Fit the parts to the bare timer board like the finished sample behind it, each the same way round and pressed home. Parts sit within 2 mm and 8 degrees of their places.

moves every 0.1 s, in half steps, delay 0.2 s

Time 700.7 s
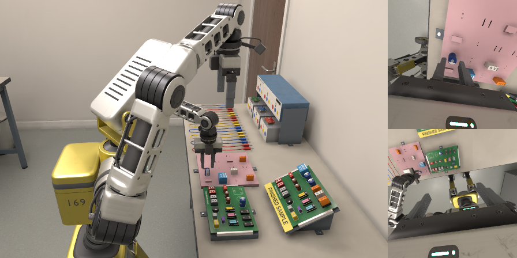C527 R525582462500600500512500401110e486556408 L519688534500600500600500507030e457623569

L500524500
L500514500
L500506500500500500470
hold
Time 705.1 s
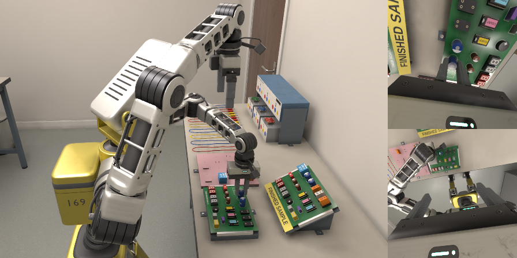C527 R525582462500600500512500401110e486556408 L548689490500600500400500493020e503622546

L500504500
hold
L500504500
L500506500
L500514500
L500522500
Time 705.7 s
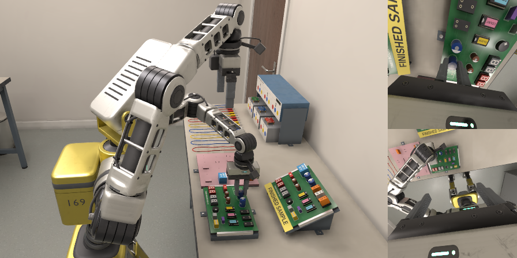C527 R525582462500600500512500401110e486556408 L548689490500600500400500493020e503622546

L500528500
L500532500
L502534501
L500532503
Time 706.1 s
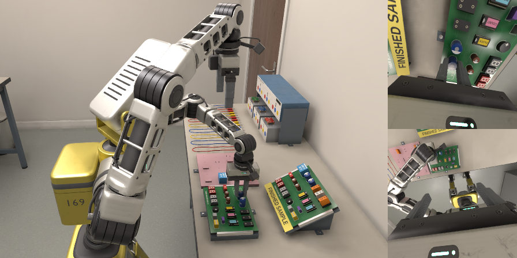C527 R524582461500600500512500401110e486556408 L548690490501600500400501493020e503623546

L500534503
L500532503
L500522503
L500512503
L502506501
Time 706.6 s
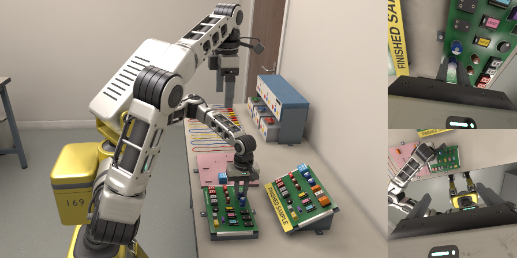C527 R524582461500600500512500401110e486556408 L548691490500600500400500493020e503623545

L502502501
L502500501
hold
hold
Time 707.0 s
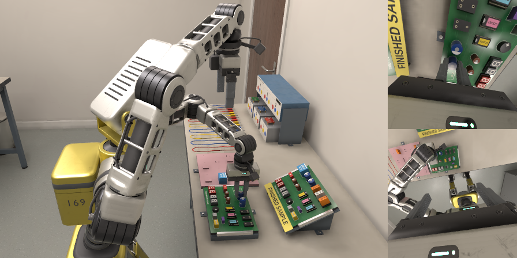C527 R525582461500600500512500401110e486556408 L548691490500600500400500493020e503624546

L502506501
L502514501
L502526501
L500534503
L500540503
L500544503
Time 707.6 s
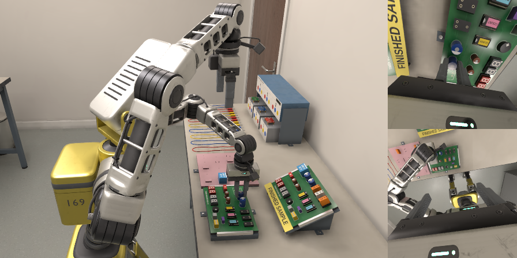C527 R524582461500600500512500401110e486556408 L548691490500600500400500493020e503624545

L500546503
L500542503
L500530503
L500516503
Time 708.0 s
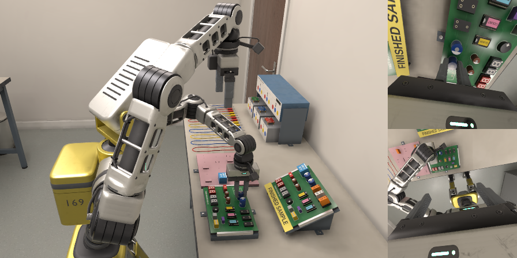C527 R524582461500600500512500401110e486556408 L548691490501600500400501493020e503624546

L500508503
L500502500
L500500500
hold
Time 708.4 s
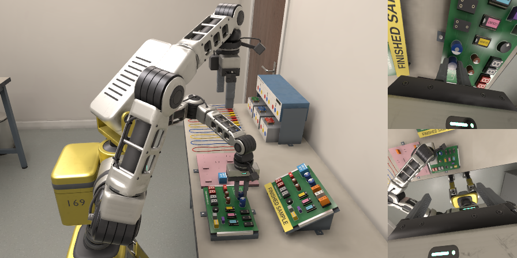C527 R525582461500600500512500401110e486556408 L548691490501600500400501493020e503624546

hold
L502500501500500500510
L502500501500500500507
hold
hold
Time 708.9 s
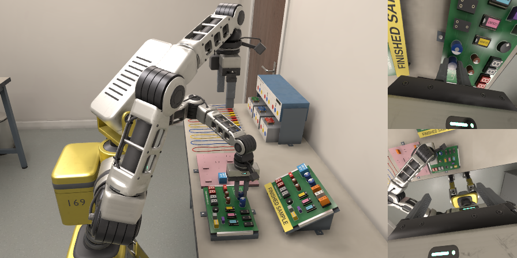C527 R525582462500600500512500401110e486556408 L548691490501600500400501493029e503624546

L498490499
L498472499
L495462509
L489468525
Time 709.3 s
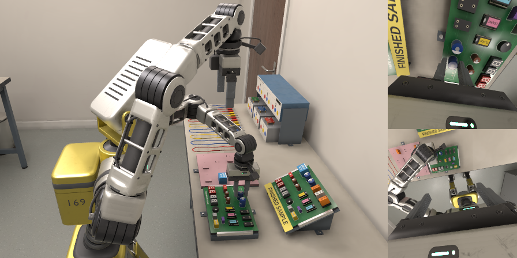C527 R525582462500600500512500401110e486556408 L548690490500600500400500493027e503624546

L480482551500500500506
L467494582e439494553
L455500604502500501508e417494563
L452502611e410498559
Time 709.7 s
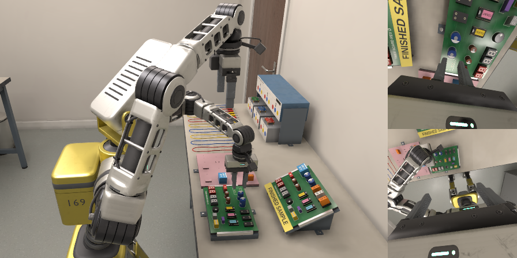C527 R525582461500600500512500401110e486556408 L546683496501600500400501493033e499621550

L459504597
L471508570
L483516541
L493522518
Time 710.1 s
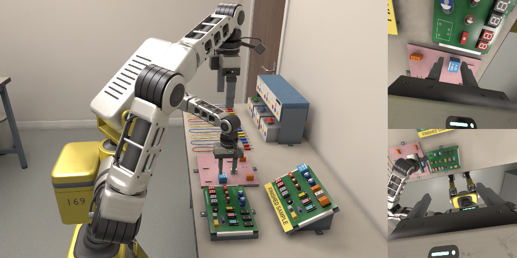C527 R525582462500600500512500401110e486555407 L536683518500600500400500493041e480621563

L499522504
L501514498
L501508498
hold
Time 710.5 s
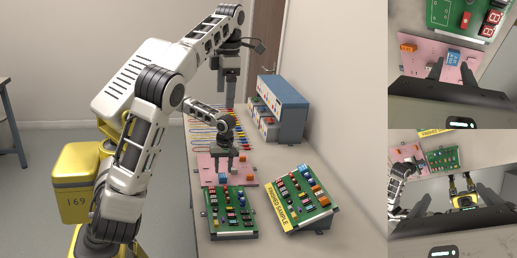C527 R525582462500600500512500401110e486555407 L534687523500600500400500493041e476622565

L500502500
hold
hold
L500514500
L500526500
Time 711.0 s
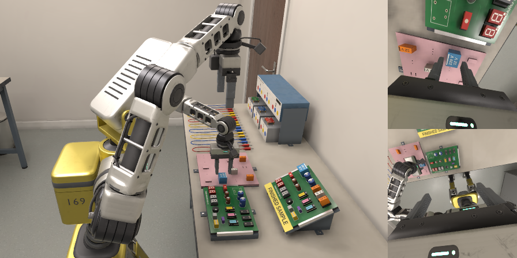C527 R525582462500600500512500401110e486555407 L534688523500600501400500493041e476623564

L500530500
L500524500
L500516500
L500506500
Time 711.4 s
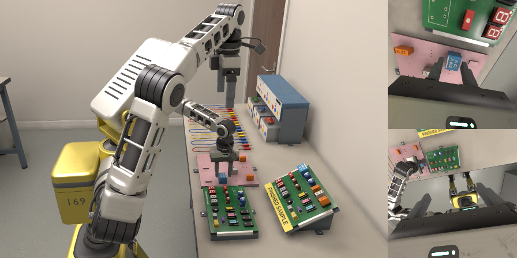C527 R525582462500600500512500401110e486555407 L534693523500600501400500493041e477624564

hold
L500500500500500500460
hold
hold
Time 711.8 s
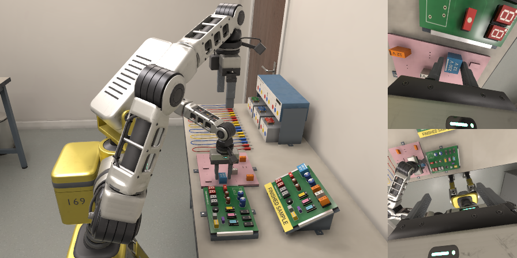C527 R525582462500600500512500401110e486555407 L534695523500600500400500493041e477625564

hold
L500498500
L500486500
L500472500
L503460497
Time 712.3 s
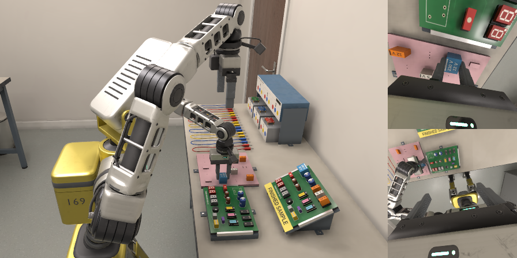C527 R525582462500600500512500401110e486555407 L534694523500600501400500493031e477625564

L505456491
L516468472
Re500502500 L530482449e549488476
L544494430e572492462
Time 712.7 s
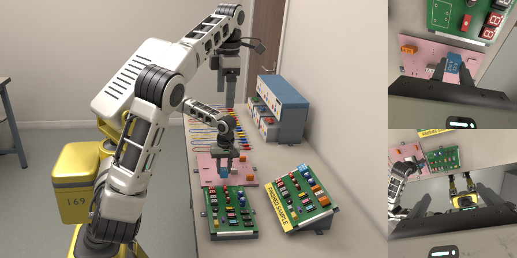C527 R525582462500600500512500401110e486555407 L535686522500600500400500493031e477623564

L549498418e576496454
L540502429e562498458
L530504449498500499500
L516510475
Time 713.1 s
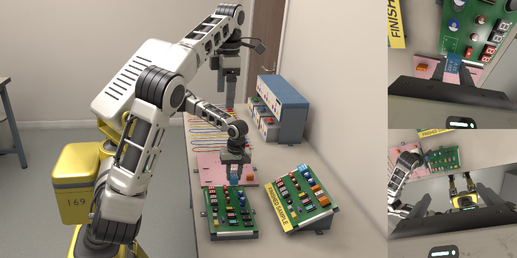C527 R525582462500600500512500401110e486556408 L544685506500600501400500493031e490621557

L505516491
L500514500
L500508500
L500504500
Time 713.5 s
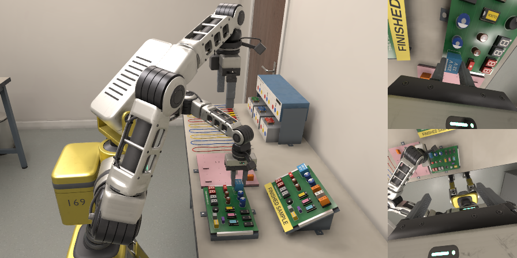C527 R525582462500600500512500401110e486556408 L547688502500600500400500493031e496622552

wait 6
L500500500
L500502500
L500504500
hold
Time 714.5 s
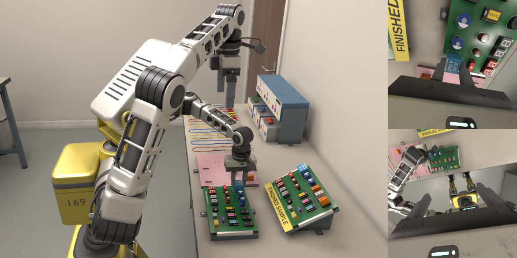C527 R525582462500600500512500401110e486556408 L547688502500600500400500493031e497623552

L500502500
L500502500
hold
L500504500
L500512500
L500520500
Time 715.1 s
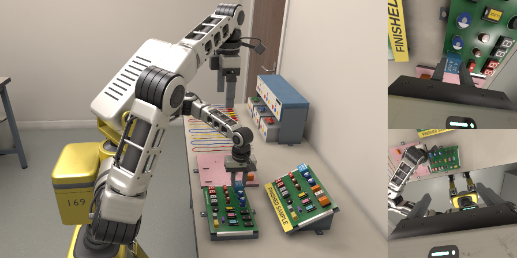C527 R525582462500600500512500401110e486556408 L547689502500600500400500493031e497623552

L500528500
L500534500
L500534500
L499536502
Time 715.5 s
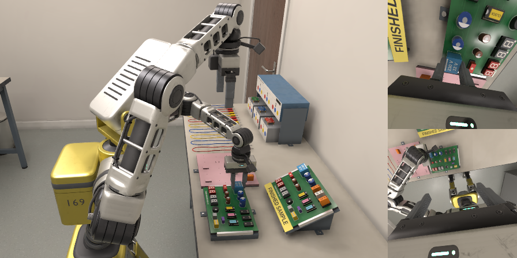C527 R524582461500600500512500401110e486556408 L547690502501600500400501493031e497624552

hold
hold
L500522500
L500510500
L500504500
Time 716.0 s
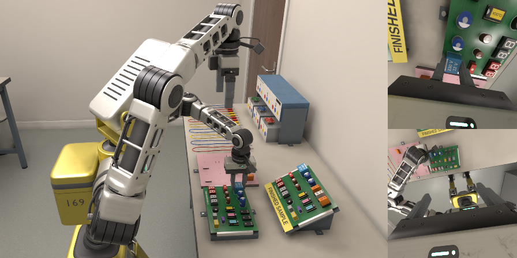C527 R524582461500600500512500401110e486556408 L547691502501600500400501493031e497624552

L500498500
hold
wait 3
L500498500499500502510
L500498500499500502506
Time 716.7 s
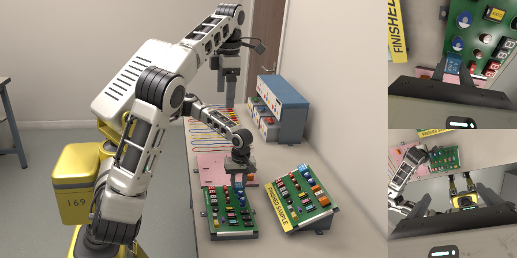C527 R525582462500600500512500401110e486556408 L547691502501600500400501493031e497624552

hold
hold
L500498500
L500484500
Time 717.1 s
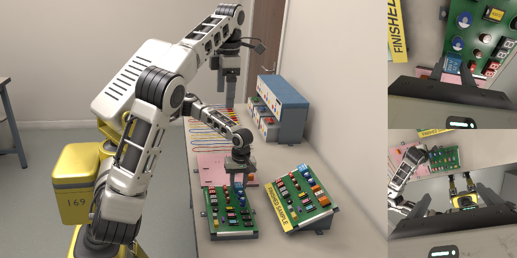C527 R525582462500600500512500401110e486556408 L547690502500600500400500493037e497624552

L500468503500504500500
L502468513500518500500
L505476525500538500500
L509486539500558500500e485488511
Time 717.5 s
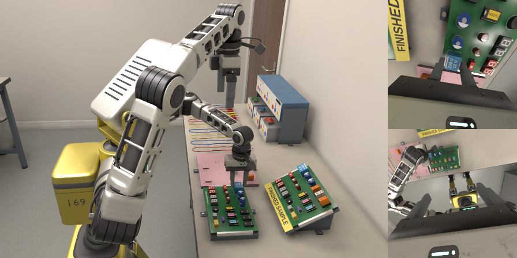C527 R525582462500600500512500401110e486556408 L547687502500600500400500494037e496623552

L510494550500574500500
L511498554500582500500
L513500556500586500500
L513500556503588500500
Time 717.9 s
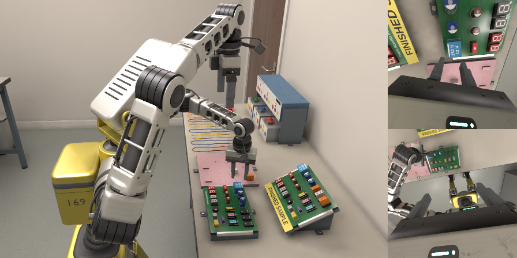C527 R525582462500600500512500401110e486556408 L549683510500600500406500533037e493621555

L511502557503588500500e482498511
L511500557500586500500e488498508
L513500556500586500500e488500508
L513500556500586500500e489502507
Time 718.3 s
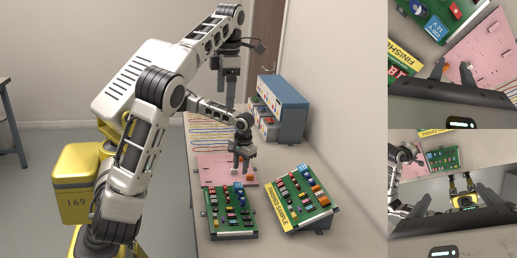C527 R525582462500600500512500401110e486556408 L551683522500600500444500583037e489621558

L513500556500588500500e490500505
L513500556500588500500e495498503
L513500556501586498500
L513500556501586498500
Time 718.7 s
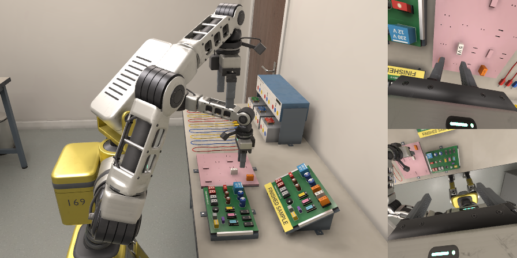C527 R525582462500600500512500401110e486556408 L554683534500600499504501600037e487621559

L511500557501588498500
L513500556502588501500
L513500556502586501500
L513502553501584498500
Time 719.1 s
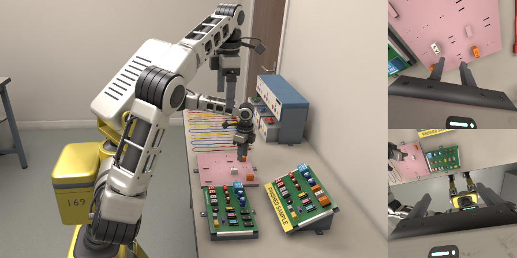C527 R525582462500600500512500401110e486556408 L557683546500600500563500578037e486622560

L510506550501578498500e507500498
L509512539500562500500e507500495
L508518525500542500500e507502495
L502524513500522500500
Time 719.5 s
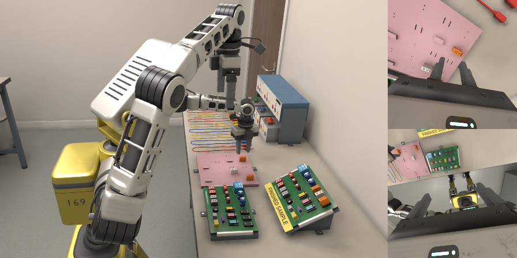C527 R525582462500600500512500401110e486556408 L559684558500600500596500528037e487623559

L500522506
L500516500
L501510498501500498500
hold
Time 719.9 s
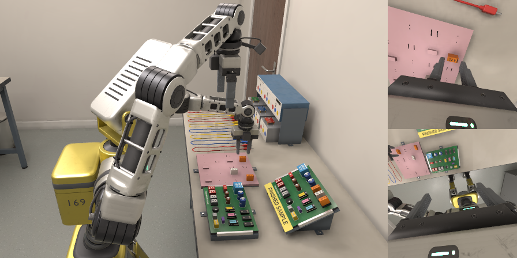C527 R525582462500600500512500401110e486556408 L560688561500600499600500508037e489624558

hold
hold
L500514500
L500526500
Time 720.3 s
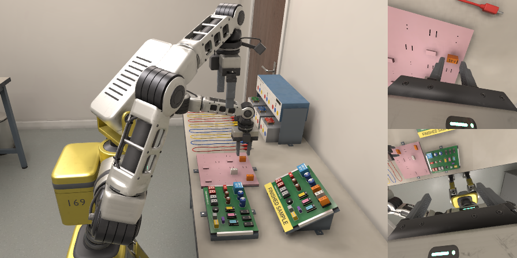C527 R525582462500600500512500401110e486556408 L560689561500600500600500508037e488624558

L500530500
L500522500
L500514500
L500506500500500500463
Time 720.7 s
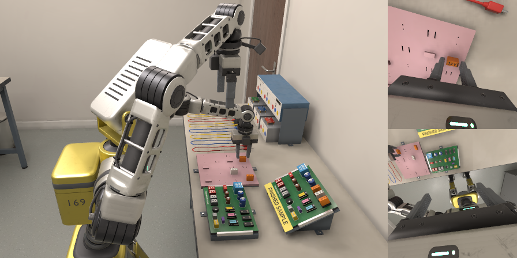C527 R525582462500600500512500401110e486556408 L560694561500600500600500508037e489626558

hold
hold
hold
L500498500
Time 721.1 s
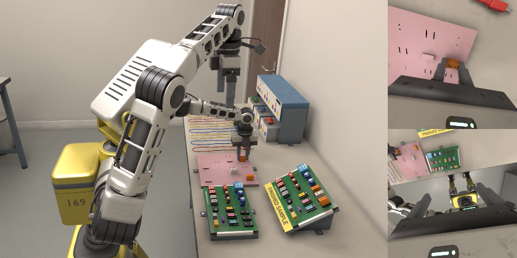C527 R525582462500600500512500401110e486556408 L560696561500600500600500508027e489627557

L500486500
L500468500
L500446500
L500434497
L499442483
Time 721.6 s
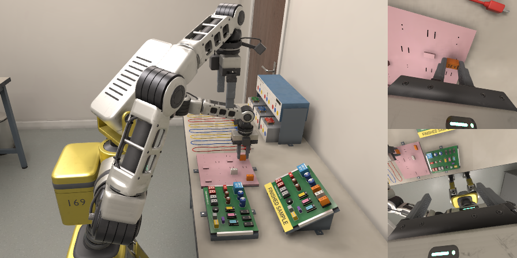C527 R525582462500600500512500401110e486556408 L560693561500600500600500508027e489626558

L494460464
L492480433
L490492404e501488498
L489498387
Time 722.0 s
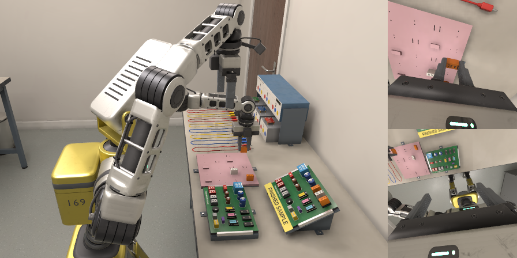C527 R525582462500600500512500401110e486556408 L560681557500600500600500508027e487622559

L485500382
L485502379
L487502380
L487500380e536494473
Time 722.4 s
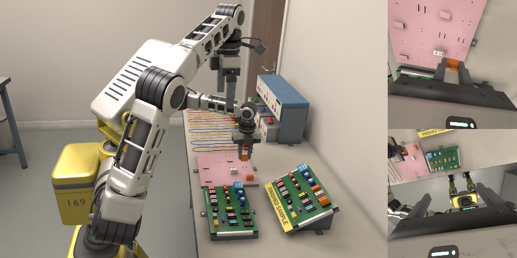C527 R525582461500600500512500401110e486556408 L557680535501600501600499508027e489620558

L487500380e541492467
L487500380e549496458
L485500379e553500451
Re500502500 L485500379e553498445
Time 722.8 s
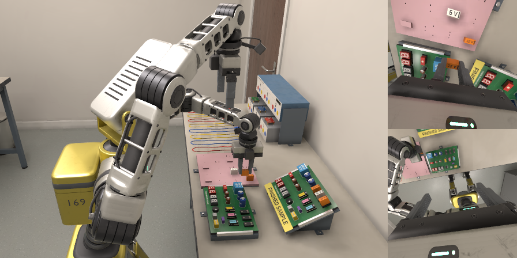C527 R525582462500600500512500401110e486556408 L554680509500600500600500508027e496620552

L486500385e549500442
Re502508504 L488502400e544500443
L491504418
L495518448
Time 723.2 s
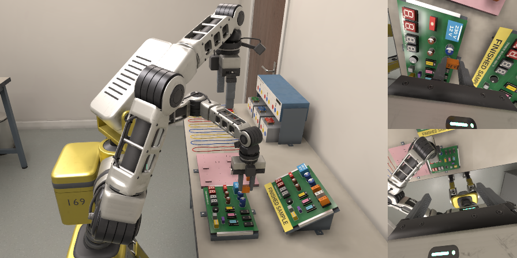C527 R525582461500600500512500401110e486555407 L551680483500600500600500508027e507620541

L498526475
L498530493
L500524500
L500516500500502500500
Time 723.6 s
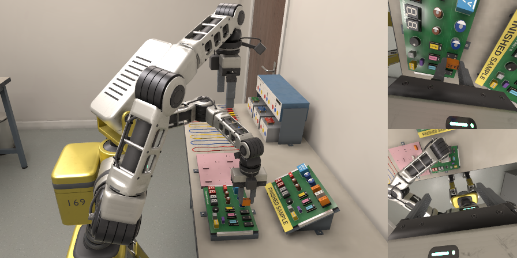C527 R525582461500600500512500401110e486556408 L549683471500600500600500508027e513621533

L500510500
hold
L502502501
hold
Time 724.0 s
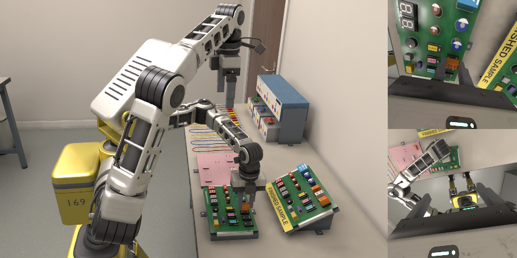C527 R525582462500600500512500401110e486556408 L549687471500600500600500507027e513623532

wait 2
L499502502
L499502502500498500500
hold
L500502500
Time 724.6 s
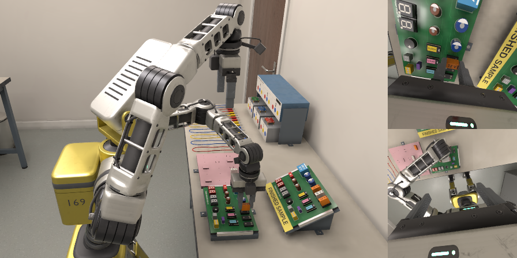C527 R525582462500600500512500401110e486556408 L549688471500600500600500507027e513623532

L500504500
hold
L500504500
L500506500
L500514500
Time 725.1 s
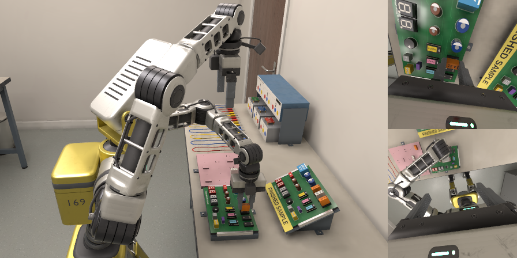C527 R525582461500600500512500401110e486556408 L549688471500600500600500508027e513624533

L500524500
L500532500
L500538500
L500540500
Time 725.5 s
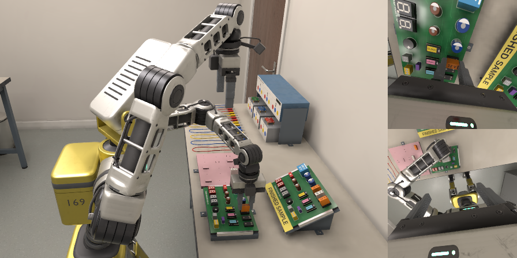C527 R524582462500600500512500401110e486556408 L549689471501600500600499508027e513624532

L499540502
L499542502
L499540502
L500528500
